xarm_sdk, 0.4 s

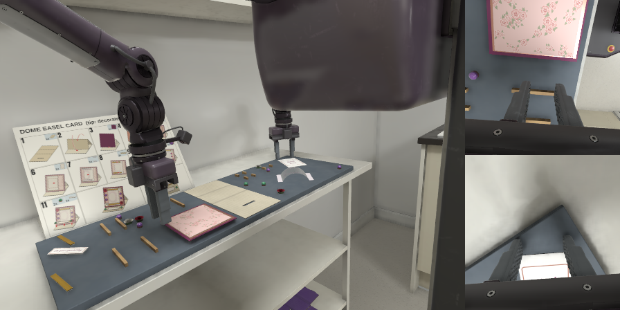R 582 -478 928, 1 -1 -100, -49 -87 0, 50. L 378 170 979, 0 -3 -100, -100 0 0, 30. Base. Camera -128 386 1221, 75 -62 -24, -65 -75 -8
right.set_servo_cartesian([582.4, -477.7, 928.2, 180.0, -0.9, -29.1])
right.set_gripper_position(389)
left.set_servo_cartesian([377.6, 170.4, 979.1, 180.0, -1.5, -89.7])
left.set_gripper_position(230)
base.move(0.0, 0.0, 0.0)

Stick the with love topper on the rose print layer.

right.set_servo_cartesian([556.1, -451.9, 925.9, 180.0, -0.9, -19.7])
left.set_servo_cartesian([377.3, 169.9, 979.5, 180.0, -1.6, -89.7])
base.move(0.0, 0.1, 0.0)
